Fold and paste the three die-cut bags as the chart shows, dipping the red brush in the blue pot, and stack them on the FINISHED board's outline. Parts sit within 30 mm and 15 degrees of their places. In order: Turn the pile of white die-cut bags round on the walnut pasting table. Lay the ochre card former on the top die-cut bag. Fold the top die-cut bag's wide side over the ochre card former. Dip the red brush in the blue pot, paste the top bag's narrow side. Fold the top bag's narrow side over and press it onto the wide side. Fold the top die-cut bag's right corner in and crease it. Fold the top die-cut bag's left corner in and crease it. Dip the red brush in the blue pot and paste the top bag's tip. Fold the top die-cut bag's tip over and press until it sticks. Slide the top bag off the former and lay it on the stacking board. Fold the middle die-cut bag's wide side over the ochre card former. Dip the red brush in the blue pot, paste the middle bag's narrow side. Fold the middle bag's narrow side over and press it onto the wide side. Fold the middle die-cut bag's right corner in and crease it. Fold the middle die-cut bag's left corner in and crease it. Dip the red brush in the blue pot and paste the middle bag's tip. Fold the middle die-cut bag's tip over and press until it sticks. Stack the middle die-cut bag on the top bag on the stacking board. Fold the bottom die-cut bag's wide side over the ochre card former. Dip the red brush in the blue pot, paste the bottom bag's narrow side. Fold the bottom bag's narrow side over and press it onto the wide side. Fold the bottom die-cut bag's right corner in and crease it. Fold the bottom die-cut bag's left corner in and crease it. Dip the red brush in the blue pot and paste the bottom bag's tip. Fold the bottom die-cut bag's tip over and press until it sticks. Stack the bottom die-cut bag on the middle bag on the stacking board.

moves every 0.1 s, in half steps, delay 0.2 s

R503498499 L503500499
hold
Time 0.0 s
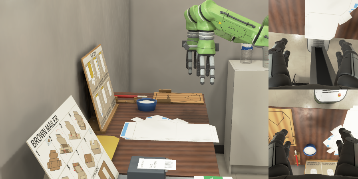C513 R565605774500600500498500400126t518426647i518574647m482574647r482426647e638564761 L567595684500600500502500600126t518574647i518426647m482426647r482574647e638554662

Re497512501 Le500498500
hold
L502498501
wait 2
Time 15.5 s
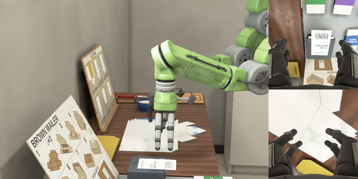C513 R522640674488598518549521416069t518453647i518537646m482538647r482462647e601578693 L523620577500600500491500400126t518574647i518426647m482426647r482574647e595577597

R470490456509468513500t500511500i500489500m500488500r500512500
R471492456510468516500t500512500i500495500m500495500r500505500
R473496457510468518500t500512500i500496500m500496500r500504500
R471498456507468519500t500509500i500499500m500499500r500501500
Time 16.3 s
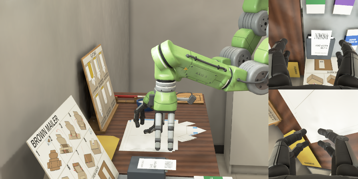C513 R508638655460590520575544451023t518477646i518516645m482516645r482484645e596578686 L523620577500600500491500400126t518574647i518426647m482426647r482574647e595577597

R472504461507468519500
R473504462507468519500m500504501
R473506462508468517500
R472506459510468518500i500501500
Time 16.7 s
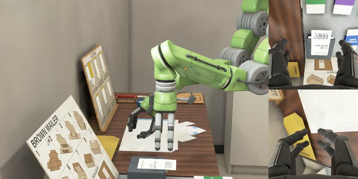C513 R501639647447584516578555470024t518479647i518519646m482519647r482480647e596579684 L523620577500600500491500400126t518574647i518426647m482426647r482574647e595577597

R473506462508472517500
R484502477503482512500
hold
hold
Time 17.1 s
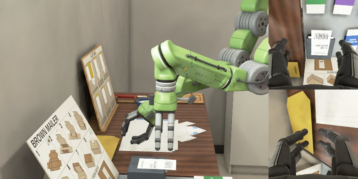C513 R494640637434575507575566493025t518479647i518521647m482521647r482479647e594579681 L523620577500600500491500400126t518574647i518426647m482426647r482574647e595577597

hold
hold
hold
hold
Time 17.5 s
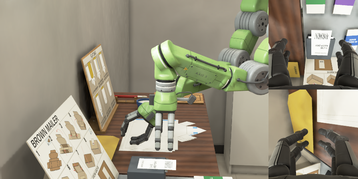C513 R494640637433574506574567494025t518479647i518521647m482521647r482479647e594579682 L523620577500600500491500400126t518574647i518426647m482426647r482574647e595577597

hold
hold
R501498503
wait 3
R488518503500500504500
R472536503500500509500
R466542502501500512500
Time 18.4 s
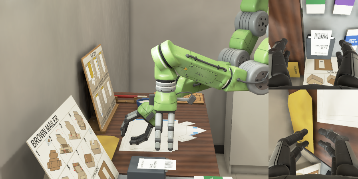C513 R493640637433574506574567494025t518479647i518521647m482521647r482479647e594579682 L523620577500600500491500400126t518574647i518426647m482426647r482574647e595577597

R467536500501500512500
R468526503
R468512503
R465504504
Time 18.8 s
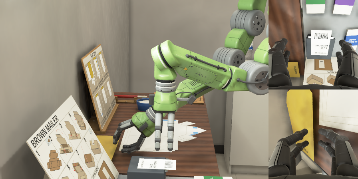C513 R486649637428569507568573494025t518479647i518521647m482521647r482479647e589578678 L523620577500600500491500400126t518574647i518426647m482426647r482574647e595577597

R469504506
R481502503
R495498502
hold
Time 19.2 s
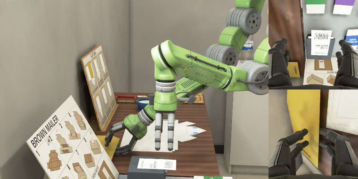C513 R478650638427568507568573494025t518479647i518521647m482521647r482479647e581574674 L523620577500600500491500400126t518574647i518426647m482426647r482574647e595577597

hold
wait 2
Rt500506500i500495500m500495500r500506500
R502498501499500502500
Rt500506500i500495500m500495500r500506500
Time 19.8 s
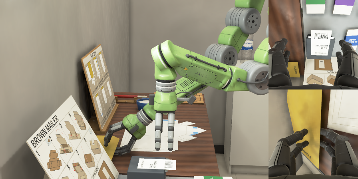C513 R478650638427569507568573494025t518479647i518521647m482521647r482479647e581574674 L523620577500600500491500400126t518574647i518426647m482426647r482574647e595577597

Rt500506500i500495500m500495500r500506500
Rt500506500i500495500m500495500r500506500
Rt500506500i500495500m500495500r500506500
Rt500506500i500494500m500494500r500506500
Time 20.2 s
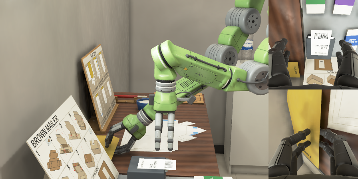C513 R478650638427568506568573494012t518487647i518515647m482515647r482486647e581574674 L523620577500600500491500400126t518574647i518426647m482426647r482574647e595577597

Rt500505500i500494500m500494500r500506500
R502492501501500503500t500501499i500499499m500494499r500505499
R504476502500500511500t500505497i500494497m500494497r500506497
R508458501501500518500t500509495i500489494m500490494r500511494
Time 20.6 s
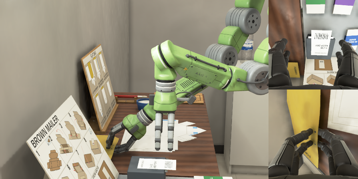C513 R478650638427568506568573494001t518493648i518510648m482510647r482492648e581574674 L523620577500600500491500400126t518574647i518426647m482426647r482574647e595577597

R513444501502500525500t500511495i500485493m500486493r500515492
R520432500501500527500
R525422498502500521500
R538428493503506512500i500488495
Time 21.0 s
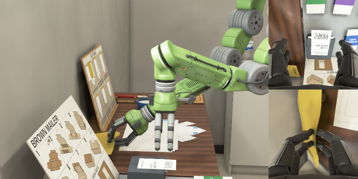C513 R479642638420559507559581495000t518495646i518508645m482507645r482495646e587577677 L523620577500600500491500400126t518574647i518426647m482426647r482574647e595577597

R558450484501516507500m500489495
R574476476500524504500
R581488475499530502500
R576494486500532500500
